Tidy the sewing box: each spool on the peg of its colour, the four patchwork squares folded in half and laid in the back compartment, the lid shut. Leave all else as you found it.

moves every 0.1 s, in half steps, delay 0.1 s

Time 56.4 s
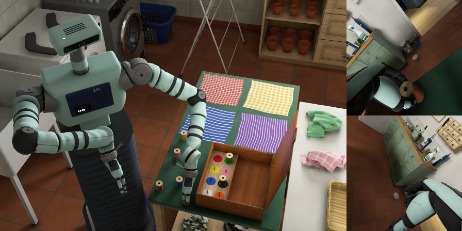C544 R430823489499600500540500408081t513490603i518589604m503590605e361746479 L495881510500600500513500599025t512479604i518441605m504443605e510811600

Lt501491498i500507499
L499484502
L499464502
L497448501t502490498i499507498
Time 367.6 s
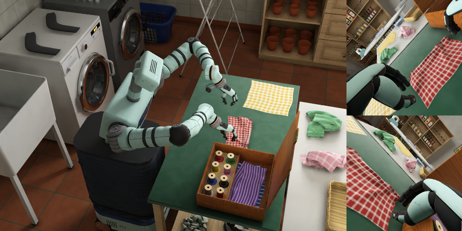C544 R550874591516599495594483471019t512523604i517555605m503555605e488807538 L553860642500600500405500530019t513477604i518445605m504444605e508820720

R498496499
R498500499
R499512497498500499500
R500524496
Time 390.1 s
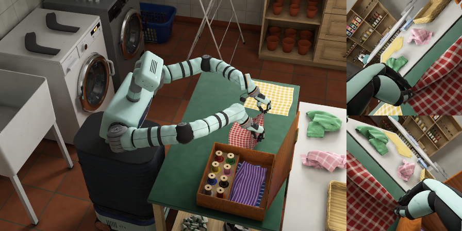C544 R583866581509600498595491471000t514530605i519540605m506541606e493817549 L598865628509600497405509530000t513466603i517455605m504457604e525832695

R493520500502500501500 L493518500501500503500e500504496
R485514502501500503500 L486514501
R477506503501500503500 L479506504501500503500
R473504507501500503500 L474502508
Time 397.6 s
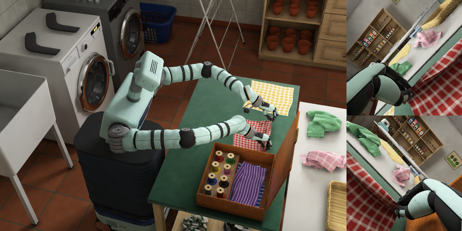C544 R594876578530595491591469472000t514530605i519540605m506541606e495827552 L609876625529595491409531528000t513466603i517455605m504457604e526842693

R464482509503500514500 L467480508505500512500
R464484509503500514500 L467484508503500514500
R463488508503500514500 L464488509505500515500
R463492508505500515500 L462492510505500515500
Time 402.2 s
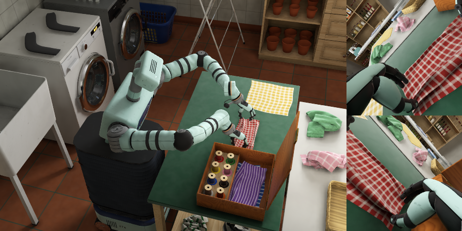C544 R562882587500600500596500470037t513515605i517564606m504564606e491817539 L577882635500600499405501530036t513485605i518436605m504436605e519834709

R496458500 L496458500
R496454500 L496454500
R496452500 L496452500
R496454500 L496454500
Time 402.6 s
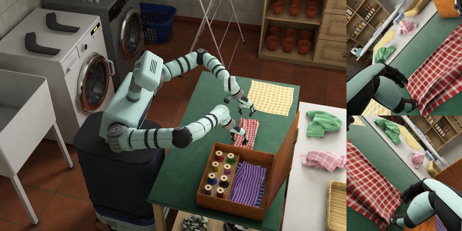C544 R561873587500600500596500470037t513515605i517564606m504564606e490812539 L576873635500600499405501530036t513485605i518436605m504436605e518830709

R497460498 L497458498
R498468499 L498468499
R498482499 L498482499
hold
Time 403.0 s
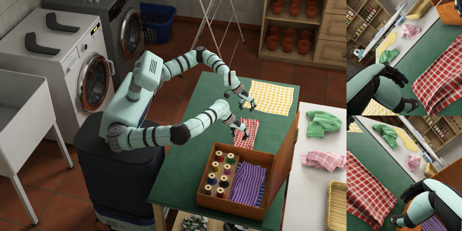C544 R561865588500600500596500470037t513515605i517564606m504564606e488807539 L576865635500600499405501530036t513485605i518436605m504436605e518827709

hold
R497470493499500497500 L495470492
R495446488500500496500 L495444485499500497500
R491442476500500496500 L490440473499500495500
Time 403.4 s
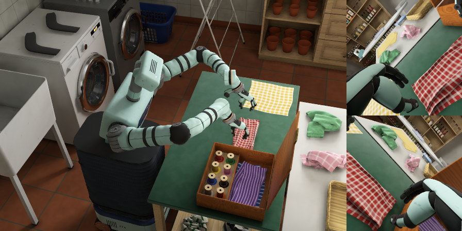C544 R562862587501600500596499471037t513515605i517564606m504564606e488806539 L576862635500600499405500530036t513485605i518436605m504436605e518826708

R489448463499500495500 L487448460500500493500
R486460445497500493500 L486458441500500493500
R484468430497500493500 L486468426498500492500
R482480424497500493500 L483480423497500493500
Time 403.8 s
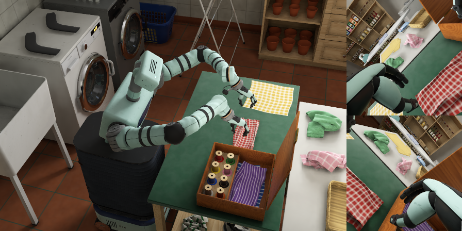C544 R560852579505600499595495471037t513515605i517564606m504564606e483800532 L574851626505600499405505530036t513485605i518436605m504436605e521822702

R483490427497500493500 L481488426497500493500
R484494430499500495500 L479492429498500492500
R483494431499500495500 L481494430497500493500
R482496436499500495500 L482496436499500495500
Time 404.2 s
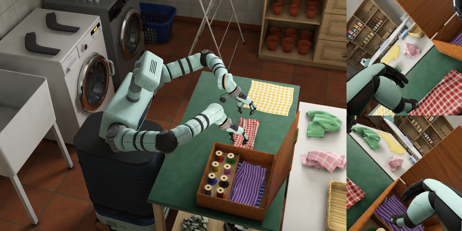C544 R557849563511599497595489471037t513515605i517564606m504564606e475798519 L571849609510599497405511529036t513485605i518436605m504436605e526821690

R483496446498500496500 L484496444499500495500
R489496468 L489498468
L494498490
hold
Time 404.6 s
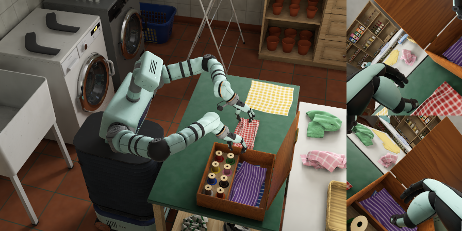C544 R554849551514599496595486471037t513515605i517564606m504564606e468799511 L568849597513599496405514529036t513485605i518436605m504436605e528820680

hold
hold
L497496501
hold
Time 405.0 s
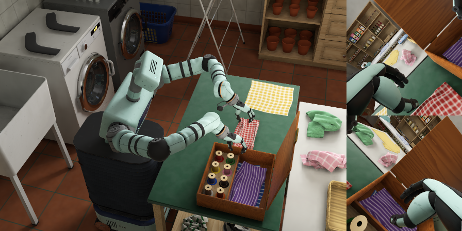C544 R554849551513599496595486471037t513515605i517564606m504564606e468799511 L568849597513599496405514529036t513485605i518436605m504436605e528821680

L498496503
hold
hold
hold
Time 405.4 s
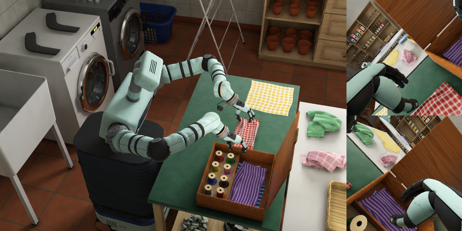C544 R554849551513599496595486471037t513515605i517564606m504564606e468799511 L568849598513599496405514529036t513485605i518436605m504436605e528820680

B500497500
B501486500
B502471500
B503458500
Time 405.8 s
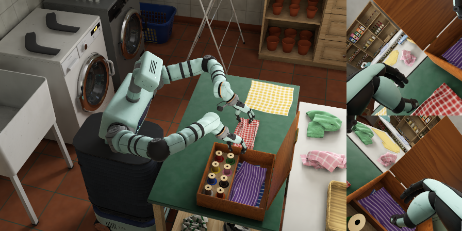C544 R553849549513599495595486471037t513515605i517564606m504564606e468799509 L568849595513599495405514529036t513485605i518436605m504436605e527820677

B503450499
B503445499
B504445499
B504451499
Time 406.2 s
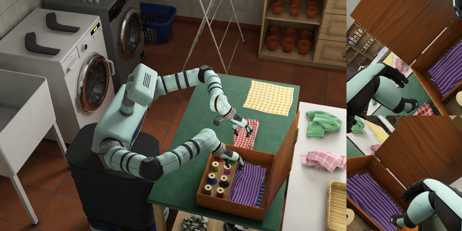C544 R547849524513599496595486471037t513515605i517564606m504564606e462799488 L562849570513599496405514529036t513485605i518436605m504436605e522820656

B503460500
B501472500
B500486499
hold
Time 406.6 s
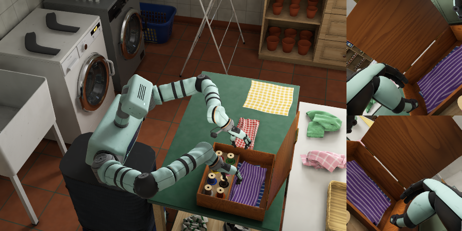C544 R544849508513599496595486471037t513515605i517564606m504564606e458799471 L558849555513599496405514530036t513485605i518436605m504436605e518821639

hold
hold
hold
hold
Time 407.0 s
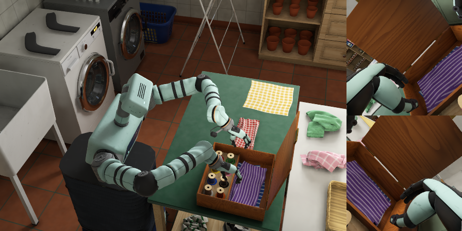C544 R544849509513599496595486471037t513515605i517564606m504564606e458799469 L558849556513599496405514530036t513485605i518436605m504436605e518821638

hold
hold
hold
L499498502
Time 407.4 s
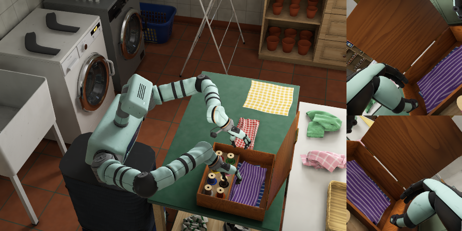C544 R543849509513599496595486471037t513515605i517564606m504564606e458799469 L558849555513599496406514530036t513485605i518436605m504436605e518820638

Rt500503500i500497500m500498500 Lt500497500i500502500m500501500
R511504497502500504500t500506500i500494500m500494500 L511504497501500503500t500494500i500505500m500505500
R528512496502500508500 L526512495502500508500i500505500
R535522495503500511500t500506499i500496499m500498499 L534522494505500512500i500504500m500505500
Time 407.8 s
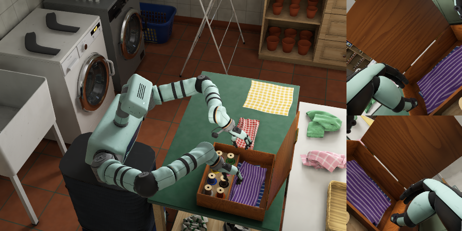C544 R545850509511599497595489471030t513518605i517560606m504560606e459799470 L560850555511599496405512530030t513482605i518439605m504439605e518821637

R535530495503500514500t500501500i500498500m500499500 L534530497505500515500t500496499i500503499m500501500
R528534496505500515500t500501500 L528536496505500515500t500499500i500501500m500501500
R523538497505500515500 L523538497503500514500t500496499i500503499
R515540498503500514500 L514540499503500514500t500492498i500506499m500503499
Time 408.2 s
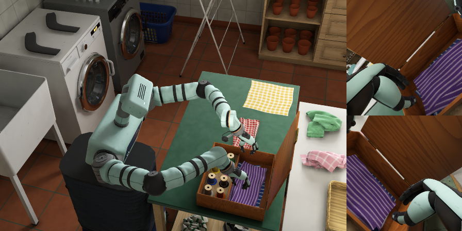C544 R553858508499600500596501470025t513521605i517558606m504559606e466804475 L567858554499600500405499530024t513478604i518442605m504442605e519825632

R509538501505500512500 L509538501505500512500t500501500i500500501m500501500
R503526502503500507500 L504524500502500508500i500498501
L500506500m500499501
hold
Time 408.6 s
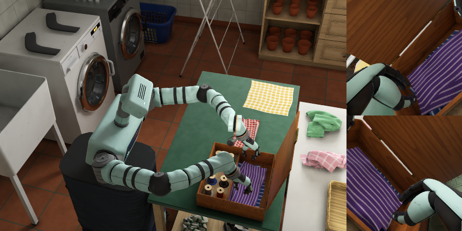C544 R555865508492600503595509471024t513521605i517557606m504558606e470810478 L569865554491600503405491530021t513477604i518443606m504443605e520829628

hold
R494472506499500497500t500499500i500501500 L495472509499500495500t500502501i500498500m500499500
R492448514497500493500t500493500i500507500m500506500 L493448516498500492500t500507501i500493500m500493500
R492446525498500492500t500490500i500510500m500509500 L489446526498500492500t500510500i500491500m500491500
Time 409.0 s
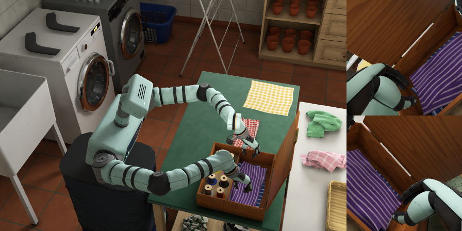C544 R555861508493600502595507471025t513521605i517558606m504558606e469809478 L569861555494600502405494530025t513480605i518442606m504442605e520828629

R494454538498500492500 L493454540497500493500t500508500
R497464556499500495500 L499464557499500495500
R501474573498500496500 L503474574500500496500
R506484576498500496500 L505484577499500497500
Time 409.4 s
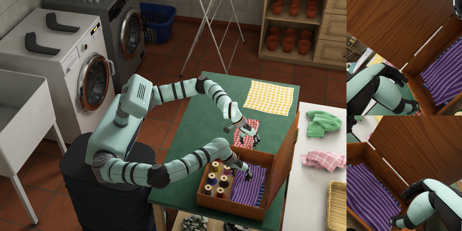C544 R554853519499600500596501471043t513512605i517567606m504567606e469803482 L569852565499600500405499530042t513488605i518434606m504433606e518823639

R509490575500500496500 L509492575499500497500
R509496571500500496500 L509496571499500497500
R508500565499500495500 L510498566499500497500
R507502558 L509502559499500497500
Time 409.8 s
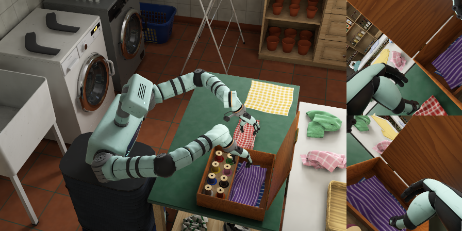C544 R557851535501600499595498470043t513511605i517567606m504567606e474802493 L571851582502600499405502530042t513489605i518433606m504433606e515824653

R508504549499500497500 L509504552
R503502530 L503500530501500498500
hold
L498496496
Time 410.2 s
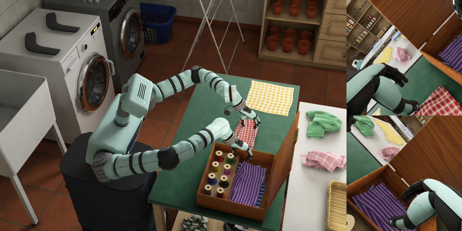C544 R559852544503600498595497470043t513511605i517567606m504567606e477803502 L573853591504600499405504530042t513489605i518433606m504433606e511825661

L498496496
hold
hold
B500504500
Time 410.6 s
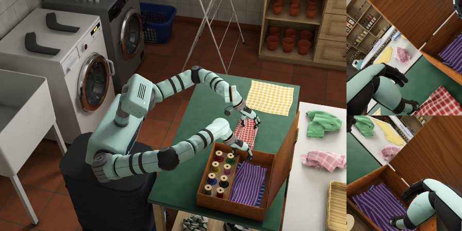C544 R559852544503600499595497470043t513511605i517567606m504567606e477803502 L573852591503600499405504530042t513489605i518433606m504433606e511825661

B500514500
B499529500
R501498510 B499542500
B499551500
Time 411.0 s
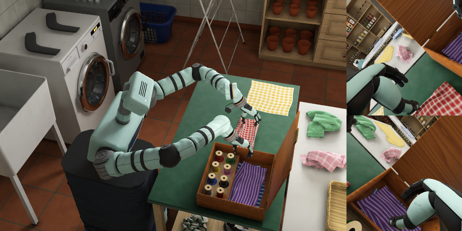C544 R561852551503600500595497470043t513511605i517567606m504567606e479803509 L575852598504600500405503530042t513489605i518433606m504433606e513825668

B498555500
B498555500
B499550501
B499540501
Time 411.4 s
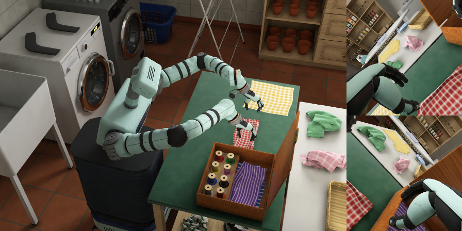C544 R568853577503600498595497470043t513511605i517567606m504567606e486803532 L582853624503600499405504530042t513489605i518433606m504433606e519825691

B499527500
B500512500
hold
hold
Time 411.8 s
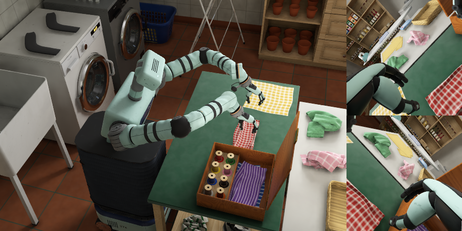C544 R571853586503600498596497471043t513511605i517567606m504567606e489803543 L585853633503600499405504530042t513489605i518433606m504433606e523825702

hold
hold
hold
hold
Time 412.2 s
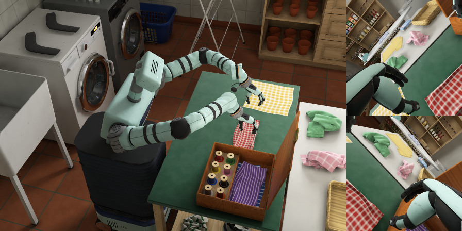C544 R571853585503600499596497471043t513511605i517567606m504567606e489803544 L585853633503600499405504530042t513489605i518433606m504433606e523825703

hold
R501516494 L503514495
R509536493502500501500 L510536494
R514548492 L516548493501500503500
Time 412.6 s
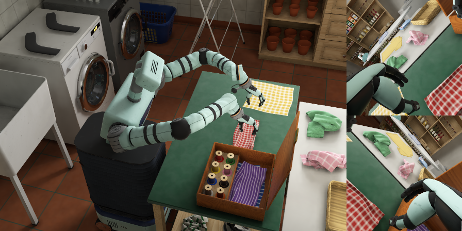C544 R571855585503600499596497471043t513511605i517567606m504567606e490804543 L586855632503600499405504530042t513489605i518433606m504433606e523826702

R514552492502500501500 L516552493
R511552493 L512552491502500501500
R509552493500500500500 L510550492
R507548492 L506548494500500500500
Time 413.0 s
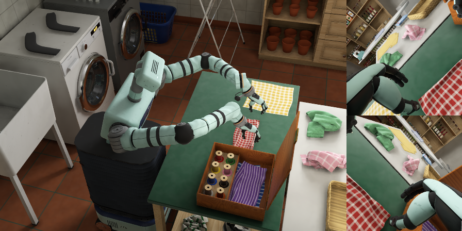C544 R575868584501600500596499471043t513511605i517567606m504567606e492811544 L590868630501600500405501530042t513489605i518433606m504433606e525831700

R506542494502500501500 L505540496
R502522497 L502522497500500500500
R497504498
L496496500
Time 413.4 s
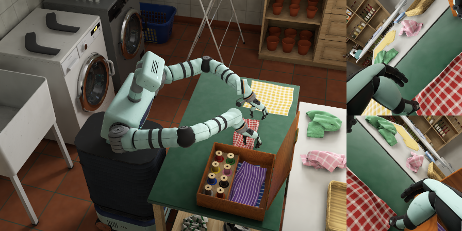C544 R576876583501600500596499471043t513511605i517567606m504567606e494817545 L591875630501600500405501530042t513489605i518433606m504433606e525836698

R496496500
R497498501t500505500i500497500m500497500 Lt500495500i500503500m500503500
R503502511499494502500t500504500i500498500m500499500 L498502496500508500500i500502500m500501500
R507506523499484502500t500510499i500494499m500497499 L498506492501516503500t501490498i500506499m500503499
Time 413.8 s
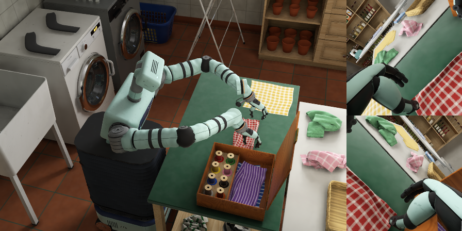C544 R576876583501600500596499471040t513513605i517566606m504566606e494817545 L591875630501600500405501531039t513487605i518434606m504434606e525836699

R509510528502480501500t500502500i500497500m500497500 L499508490501520503500t500498500i500502500m500501500
R509512528502480501500t500506499i500495499m500497499 L497510489502520501500t500493499i500505499m500504499
R505514526500482500500t500498500i501500500m500498500 L494514490502516501500t499503500i500500501m500502500
R504514521500488500500 L495516492501512503500t500502500
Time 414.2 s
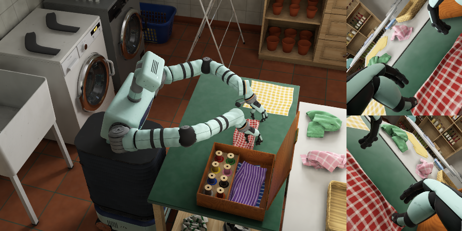C544 R579879590499600500599501486031t513519604i517561605m504563605e495821549 L591879628499600501410499544029t513480604i518439605m504437605e526838698

R502516513502492501500 L496516495500508500500i500498500
R499518506 L497516498500504500500
R496516502 L497516498500502500500
R496514500 L497514498
